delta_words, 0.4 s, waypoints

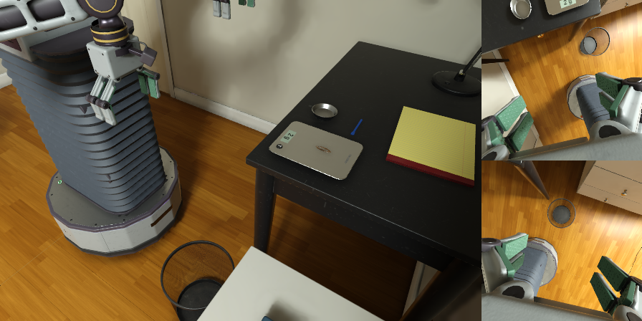R -238 383 592, 0 100 0, -55 0 -84, 112. L -15 295 946, 0 100 0, -55 0 -84, 112. Camera 1335, 0 67 74, 100 -1 0

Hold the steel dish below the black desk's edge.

R right 10 away 15 tipnear 1 ccw 1 tipright 2 L right 20 near 5 close 3
